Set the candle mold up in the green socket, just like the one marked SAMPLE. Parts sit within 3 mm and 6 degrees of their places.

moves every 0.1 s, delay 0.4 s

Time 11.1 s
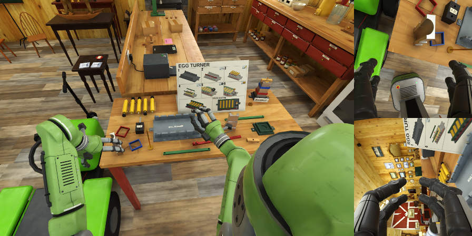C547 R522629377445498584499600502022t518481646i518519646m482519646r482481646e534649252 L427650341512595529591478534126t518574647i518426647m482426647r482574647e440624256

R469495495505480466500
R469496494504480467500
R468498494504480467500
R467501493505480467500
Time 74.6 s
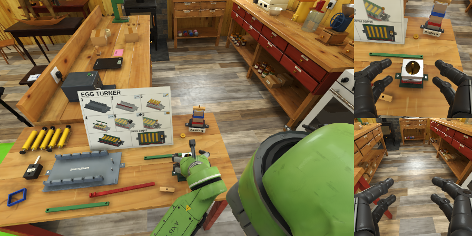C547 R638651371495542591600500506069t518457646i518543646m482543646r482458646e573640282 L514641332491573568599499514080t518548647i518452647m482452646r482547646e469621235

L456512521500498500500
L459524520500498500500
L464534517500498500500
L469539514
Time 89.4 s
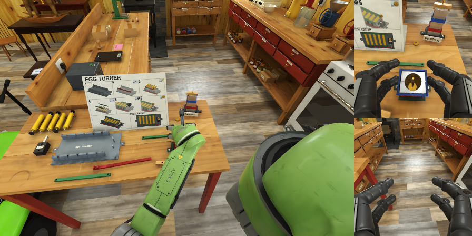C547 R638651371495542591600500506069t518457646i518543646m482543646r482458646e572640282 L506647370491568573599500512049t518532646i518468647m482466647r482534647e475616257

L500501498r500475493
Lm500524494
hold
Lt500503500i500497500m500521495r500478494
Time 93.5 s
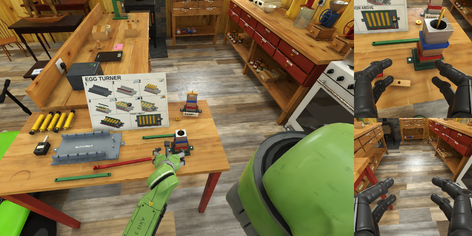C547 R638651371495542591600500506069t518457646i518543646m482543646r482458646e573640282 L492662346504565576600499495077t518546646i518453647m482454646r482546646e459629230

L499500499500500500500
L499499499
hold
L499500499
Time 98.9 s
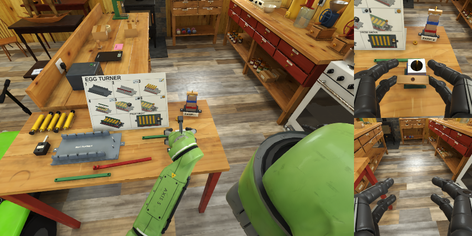C547 R638651371495542591600500505069t518457646i518543646m482543646r482458646e573640282 L506637359494564577600500508052t518534646i518466646m482464647r482536647e470620246

L495510501m500519496
hold
Lr500481496
Lm500520496
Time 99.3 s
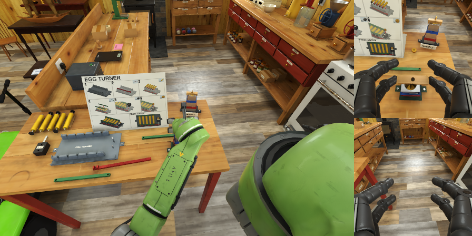C547 R638651371495542591600500506069t518457646i518543646m482543646r482458646e572640282 L506634369491565576599500512052t518534646i518466646m482464647r482536647e475613256

Lr500480496
hold
Lr500479496
L498501498m500521495
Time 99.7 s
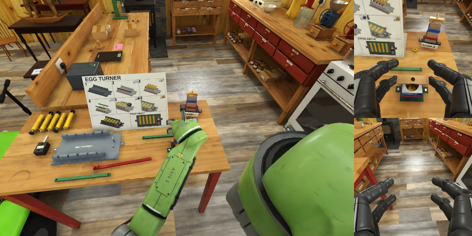C547 R638651371495542591600500506069t518457646i518543646m482543646r482458646e572640282 L506637369491564576599500511052t518534646i518466646m482464647r482536647e475614256

L498503498
L498507498r500478496
L499510498500500501500m500522495
L499511498
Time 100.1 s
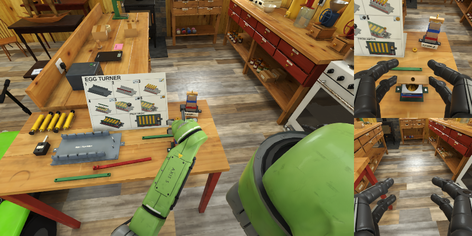C547 R638651371495542591600500506069t518457646i518543646m482543646r482458646e572640282 L506637369491564576599500511052t518534646i518466646m482464647r482536647e475614256

L500510499r500477495
L499510499
L500508499m500523495r500476495
L499505498
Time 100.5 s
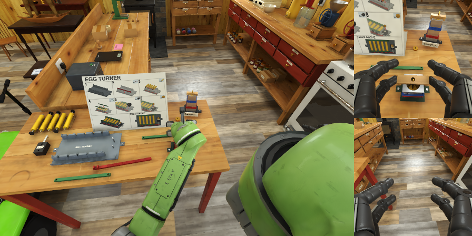C547 R638651371495542591600500506069t518457646i518543646m482543646r482458646e572640282 L506640369491564576599501511052t518534646i518466646m482464647r482536647e474615255

L499502498
Lr500475494
Lm500524495
hold
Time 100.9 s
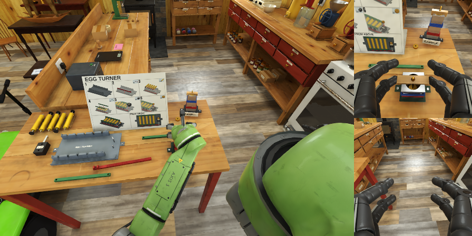C547 R638651371495542591600500506069t518457646i518543646m482543646r482458646e572640282 L506644369491564576599501511052t518534646i518466646m482464647r482536647e474617255

Lt500507500i500494500m500518496r500481495
Lt500510501i500490501m500513498r500485497
Lm500512498r500487497
Lt500504500i500495500m500510498r500488498
Lm500508498r500489498
Lm500507498r500490498
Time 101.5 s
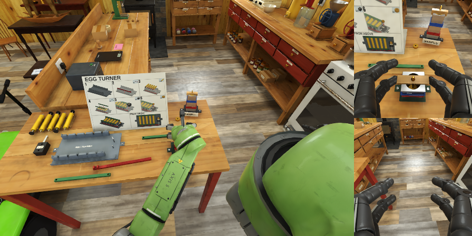C547 R638651371495542591600500506069t518457646i518543646m482543646r482458646e572640282 L506644369491564576599501511059t518538646i518463646m482464647r482537647e474617255

Lm500506499r500491499
Lm500504499r500493499
Lm500503500r500494499
Lm500502500r500495499
Lm500501500r500496500
Lm500499500r500498500
Lm500498500r500499500
Lm500498500r500499500
Lm500496500r500501500
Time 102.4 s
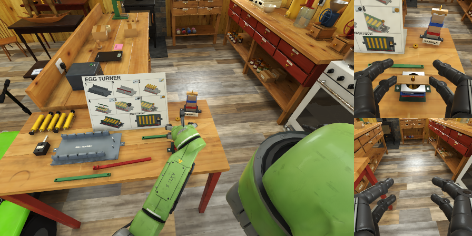C547 R638651371495542591600500506069t518457646i518543646m482543646r482458646e572640282 L505644369491564576599501511072t518544647i518456647m482462646r482538646e474617255

Lm500495500r500501500
Lr500502500
Lr500503500
L500499499r500503500
Lr500503500
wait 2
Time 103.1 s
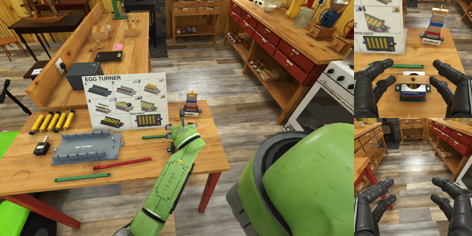C547 R638651371495542591600500506069t518457646i518543646m482543646r482458646e572640282 L505644369491564576599501511072t518544647i518456647m482457646r482540646e474617255

L500491496t500503500i500497500m500496500r500504500
L498483492
L490476483
L480476475
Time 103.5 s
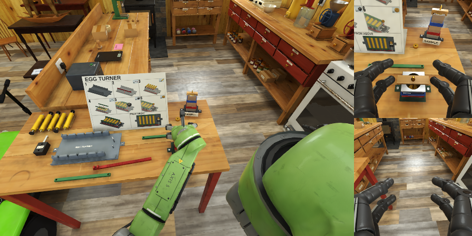C547 R638651371495542591600500506069t518457646i518543646m482543646r482458646e572640282 L506644369491564576599501511072t518544647i518456647m482457646r482543646e474617255

L469477468
L462481464
L462485465
L466487469
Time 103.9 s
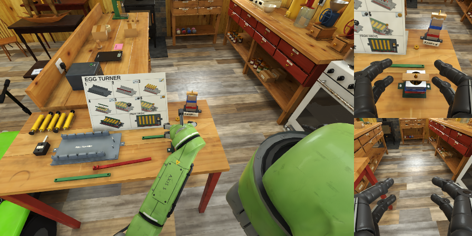C547 R638651371495542591600500506069t518457646i518543646m482543646r482458646e572640282 L503638364491564576599501511077t518546647i518453647m482453646r482546646e473617252

L475490477
L483494485e493503489
L491498493e498503496
Le500501499
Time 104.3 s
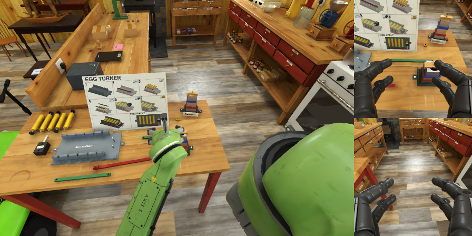C547 R638651371495542591600500506069t518457646i518543646m482543646r482458646e573640282 L489630351491564576599501511078t518547647i518453647m482453646r482546646e464619241

hold
hold
hold
hold
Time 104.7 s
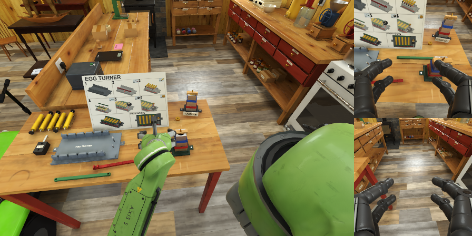C547 R638650371495542591600500506069t518457646i518543646m482543646r482458646e573640282 L483627346491564576599501511078t518547647i518453647m482453646r482546646e460620234

hold
hold
hold
hold
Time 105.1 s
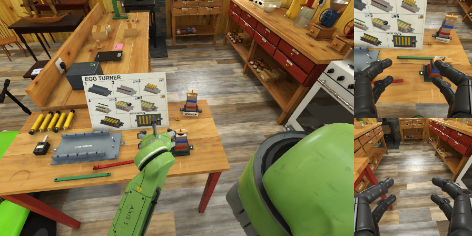C547 R638650371495542591600500506069t518457646i518543646m482543646r482458646e573640282 L483628346491564576599501511078t518547647i518453647m482453646r482546646e460620234

hold
hold
hold
hold
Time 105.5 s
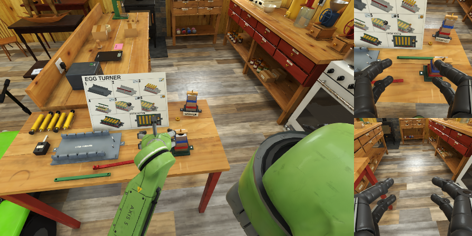C547 R638650371495542591600500506069t518457646i518543646m482543646r482458646e573640282 L483628346491564576599501511078t518547647i518453647m482453646r482546646e460620234

done
